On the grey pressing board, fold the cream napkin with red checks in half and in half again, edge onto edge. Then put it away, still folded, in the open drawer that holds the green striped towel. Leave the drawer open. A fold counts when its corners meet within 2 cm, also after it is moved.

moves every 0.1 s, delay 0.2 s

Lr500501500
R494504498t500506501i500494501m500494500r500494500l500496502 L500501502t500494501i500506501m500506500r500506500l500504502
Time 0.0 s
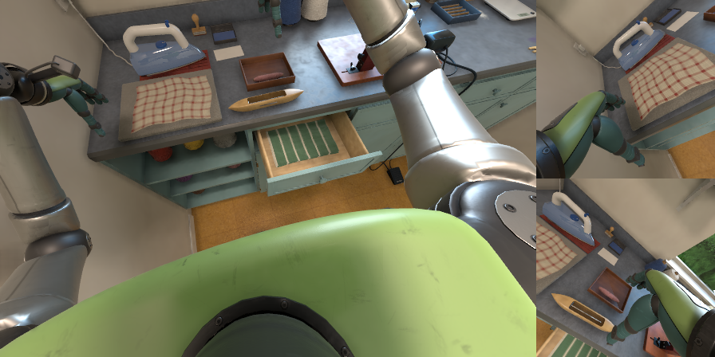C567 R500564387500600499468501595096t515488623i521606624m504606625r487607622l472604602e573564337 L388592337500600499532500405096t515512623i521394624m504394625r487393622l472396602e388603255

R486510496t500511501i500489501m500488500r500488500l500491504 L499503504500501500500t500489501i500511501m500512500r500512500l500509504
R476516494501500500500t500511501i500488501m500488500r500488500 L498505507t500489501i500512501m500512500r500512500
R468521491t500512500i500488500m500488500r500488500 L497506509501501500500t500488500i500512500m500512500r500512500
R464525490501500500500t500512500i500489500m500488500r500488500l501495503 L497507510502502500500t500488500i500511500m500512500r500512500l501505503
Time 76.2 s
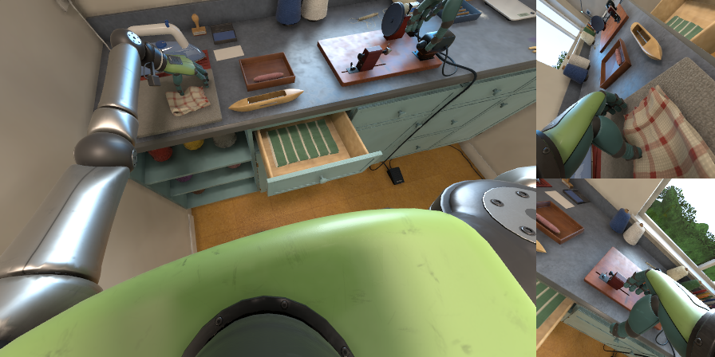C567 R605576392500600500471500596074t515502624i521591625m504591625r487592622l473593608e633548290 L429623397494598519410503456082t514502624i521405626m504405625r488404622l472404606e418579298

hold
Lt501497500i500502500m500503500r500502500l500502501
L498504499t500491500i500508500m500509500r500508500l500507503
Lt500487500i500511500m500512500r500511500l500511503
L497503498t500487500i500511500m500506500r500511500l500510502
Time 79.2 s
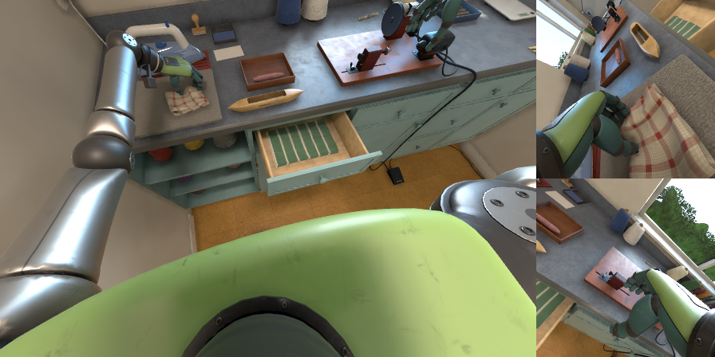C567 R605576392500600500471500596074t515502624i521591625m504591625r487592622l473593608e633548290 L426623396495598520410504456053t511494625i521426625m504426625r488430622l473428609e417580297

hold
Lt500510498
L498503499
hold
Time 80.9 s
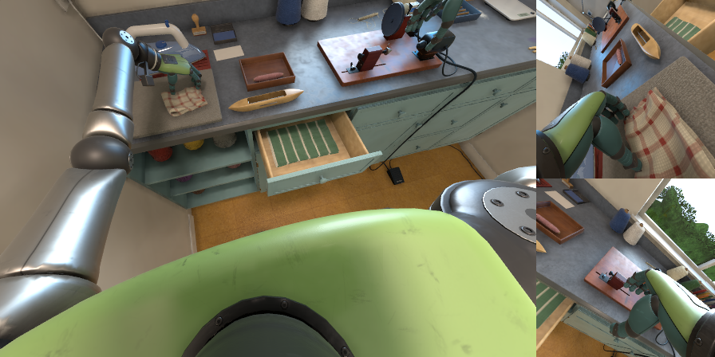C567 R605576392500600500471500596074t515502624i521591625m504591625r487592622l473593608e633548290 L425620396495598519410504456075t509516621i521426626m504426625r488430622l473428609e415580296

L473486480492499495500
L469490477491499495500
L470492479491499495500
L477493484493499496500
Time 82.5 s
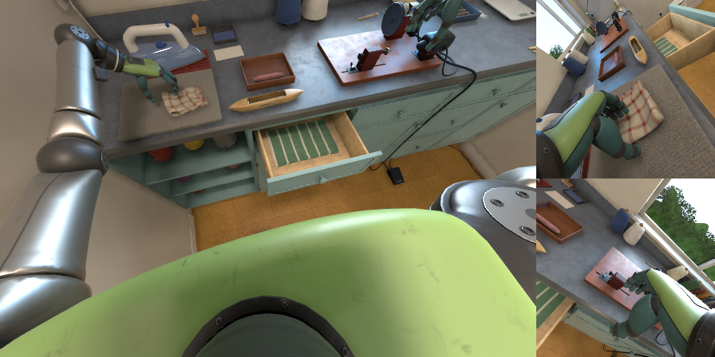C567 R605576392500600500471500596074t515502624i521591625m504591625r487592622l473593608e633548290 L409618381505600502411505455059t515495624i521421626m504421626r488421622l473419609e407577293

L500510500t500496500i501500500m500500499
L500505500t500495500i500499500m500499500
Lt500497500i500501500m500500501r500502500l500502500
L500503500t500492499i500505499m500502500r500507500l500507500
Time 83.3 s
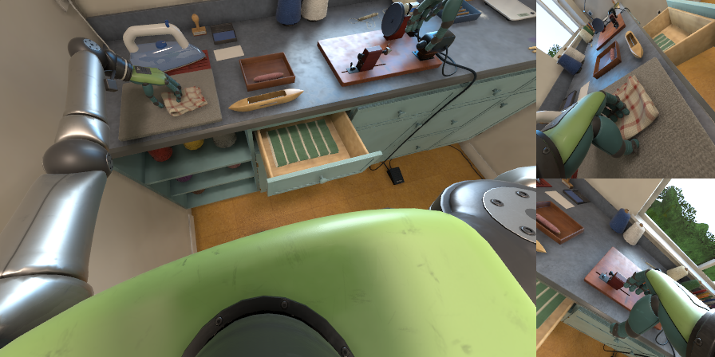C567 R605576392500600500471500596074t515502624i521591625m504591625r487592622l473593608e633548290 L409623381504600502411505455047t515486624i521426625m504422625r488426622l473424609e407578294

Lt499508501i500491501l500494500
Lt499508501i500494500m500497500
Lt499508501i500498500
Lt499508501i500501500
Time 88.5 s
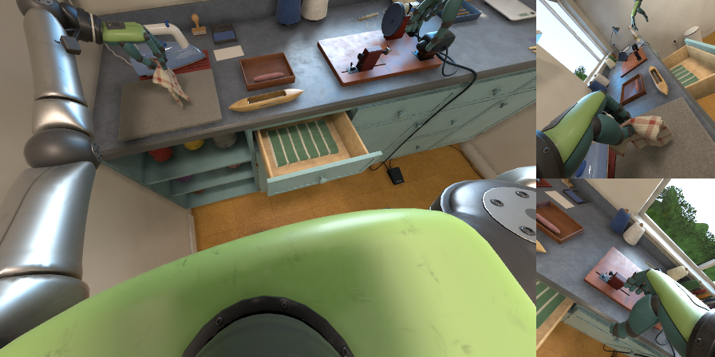C567 R605576392500600500471500596074t515502624i521591625m504591625r487592622l473593608e633548290 L417592385526596513414529457002t514464625i522447626m504447626r488453622l472451609e406572295

hold
hold
hold
hold
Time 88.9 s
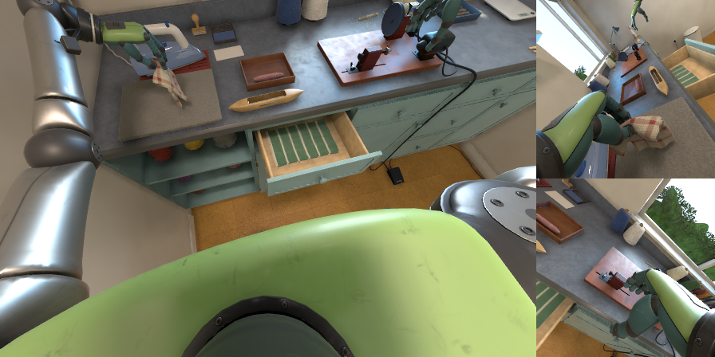C567 R605576392500600500471500596074t515502624i521591625m504591625r487592622l473593608e633548290 L417592385526596513414529457002t514464625i522447626m504447626r488453622l472451609e406572295

hold
hold
hold
hold
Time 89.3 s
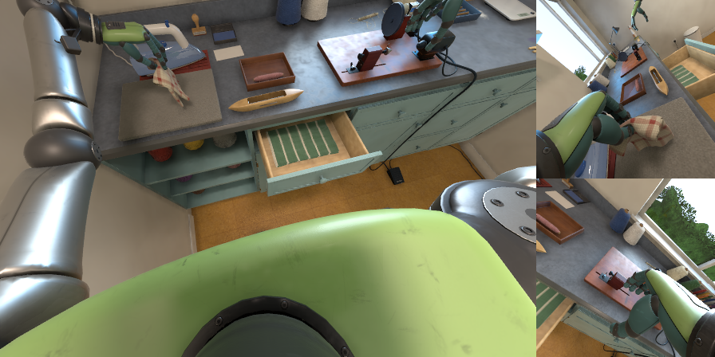C567 R605576392500600500471500596074t515502624i521591625m504591625r487592622l473593608e633548290 L417592385526596513414529457002t514464625i522447626m504447626r488453622l472451609e406572295

hold
hold
hold
hold
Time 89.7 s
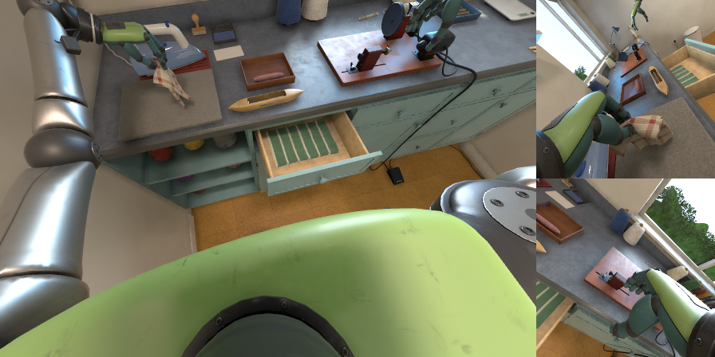C567 R605576392500600500471500596074t515502624i521591625m504591625r487592622l473593608e633548290 L417592385526596513414529457002t514464625i522447626m504447626r488453622l472451609e406572295

L509500497
L519500493500501499500
L529500490
L535500488501501499500e504527490
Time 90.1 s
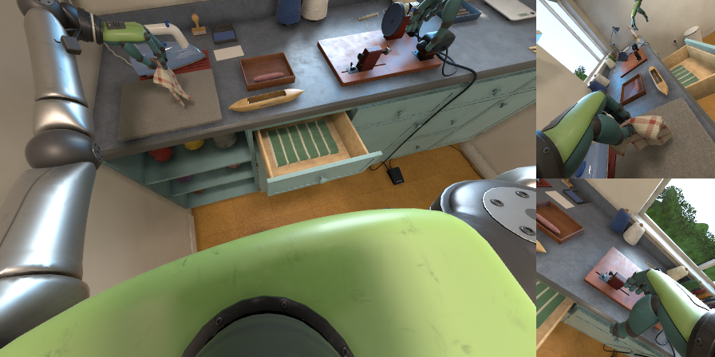C567 R605576392500600500471500596074t515502624i521591625m504591625r487592622l473593608e633548290 L418592385526596513414529457002t514464625i522447626m504447626r488453622l472451609e406574295

L542500485501501499500e500526487
L546500483500501499500e501524487
L547500483500501498500e501519489
L548500483500502498500e504517491
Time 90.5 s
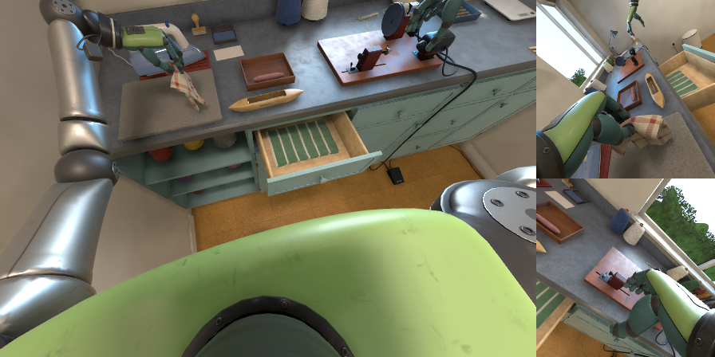C567 R605576392500600500471500596074t515502624i521591625m504591625r487592622l473593608e633548290 L433592380527595514414531459002t514464625i522447626m504447626r488453622l472451609e407585290

L549500483500502498500e507516493
L549499484e504511494
L548500485501501498500e503508496
L548501486e502504498
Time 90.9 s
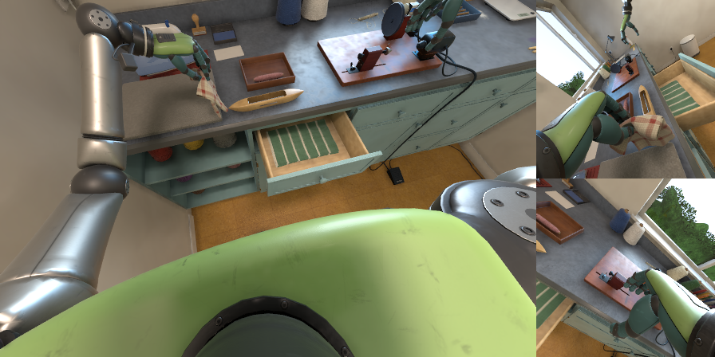C567 R605576392500600500471500596074t515502624i521591625m504591625r487592622l473593608e633548290 L454592372529595513414532461002t514464625i522447626m504447626r488453622l472451609e409593286

L550501488500501499500e501498502
L549502491500501499500e505496505
L548503494500501498500e515500507
L550504496500501498500t502481494
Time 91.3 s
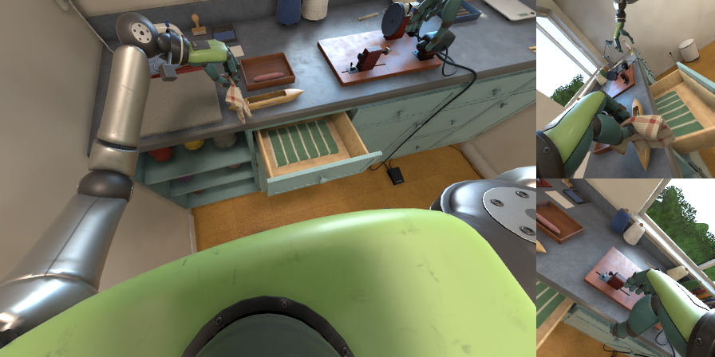C567 R605576392500600500471500596074t515502624i521591625m504591625r487592622l473593608e633548290 L476592366531594514414534462002t514464625i522447626m504447626r488453622l472451609e410594286

L551504497501501499500
L550504497501501499500
L550504498
L551504498500501499500
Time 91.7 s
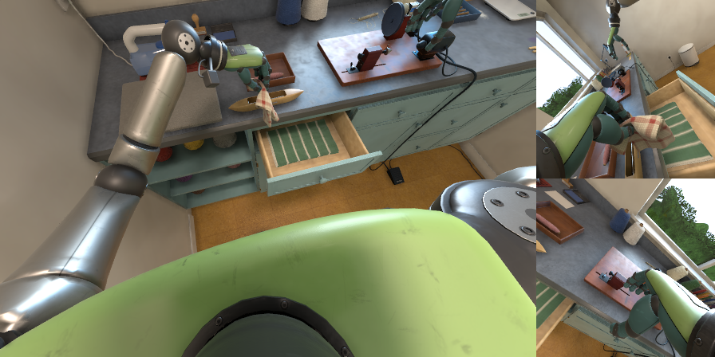C567 R605576392500600500471500596074t515502624i521591625m504591625r487592622l473593608e633548290 L498594364533594514414535464002t515464625i522447626m504447626r488453622l472451609e418594289

L552503497501501499500e521490512
L549504497e511479515
L549504498501501499500e511474517
L550504498e516472517
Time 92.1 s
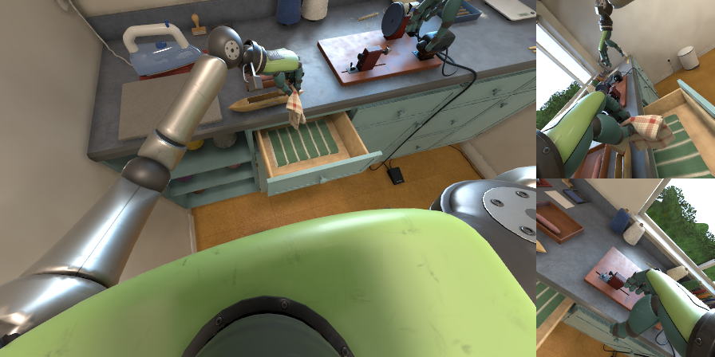C567 R605576392500600500471500596074t515502624i521591625m504591625r487592622l473593608e633548290 L523596363534593514414537465002t515464625i522447626m504447626r488453622l472451609e431590296

L549508498500501498500e519473516
L545515498e521476513
L538527499e520482509
L528538500e517489505
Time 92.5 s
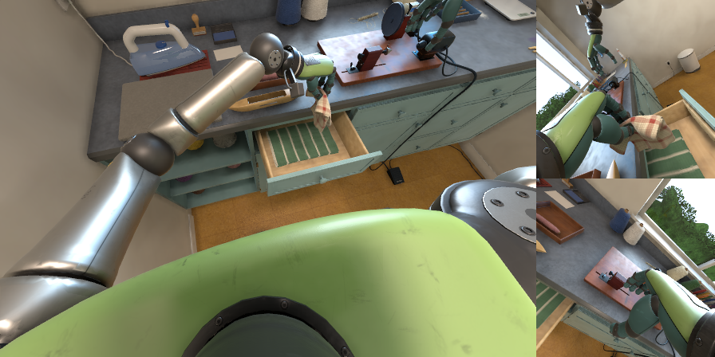C567 R605576392500600500471500596074t515502624i521591625m504591625r487592622l473593608e633548290 L542598362535593513414538467002t515464625i522447626m504447626r488453622l472451609e437581301

L515546501e512498501
L506551501e510512496
L502552501e511524490
L502550501e514528487
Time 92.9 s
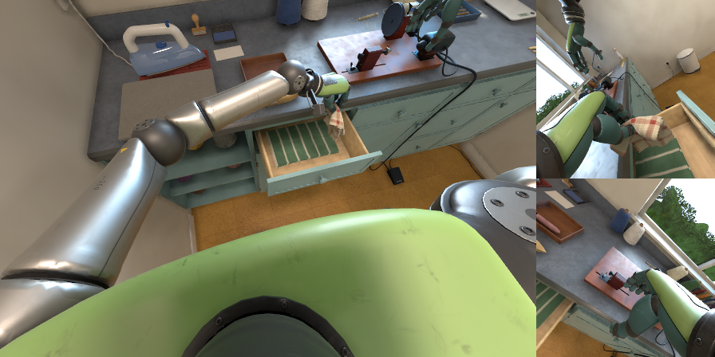C567 R605576392500600500471500596074t515502624i521591625m504591625r487592622l473593608e633548290 L555616362536592513414538467002t515464625i522447626m504447626r488453622l472451609e446578303

L500551501e515529485
L497550500e514528484
L491550497500500501500e509526484
L484545495500500502500e501522486
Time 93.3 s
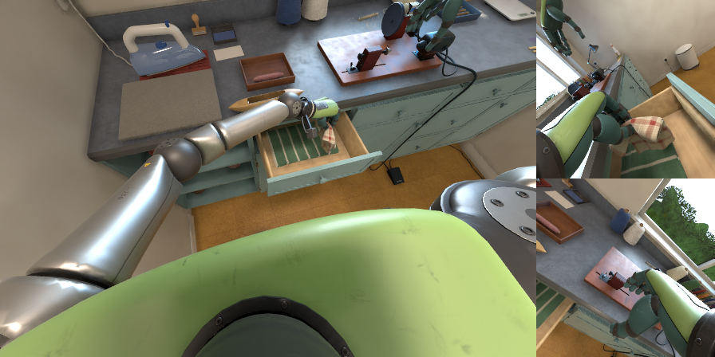C567 R605576392500600500471500596074t515502624i521591625m504591625r487592622l473593608e633548290 L555635362536592513414539467002t515464625i522447626m504447626r488453622l472451609e451587299

L476541493499499503500e491518488
L470539492499499505500e485515491
L472533492498500508500e486507496
L478526493496500509500e492499501
